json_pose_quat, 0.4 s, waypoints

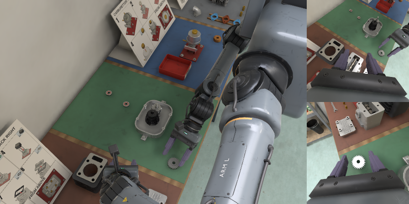R 213 178 52, 18 69 -70, 97 -25 0, 63. L 327 338 182, 30 -64 -70, -90 -43 0, 52. Base. Camera 69 712 1068, 25 -57 -78, -91 -42 1
{"right": {"position": [0.213, 0.178, 0.052], "rotation": [0.236, -0.728, -0.565, -0.307], "gripper": 0.063}, "left": {"position": [0.327, 0.338, 0.182], "rotation": [0.206, 0.779, -0.495, 0.325], "gripper": 0.052}, "base": [0.000, 0.000, 0.000]}

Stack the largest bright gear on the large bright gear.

{"right": {"position": [0.210, 0.180, 0.020], "rotation": [0.236, -0.730, -0.562, -0.308]}}
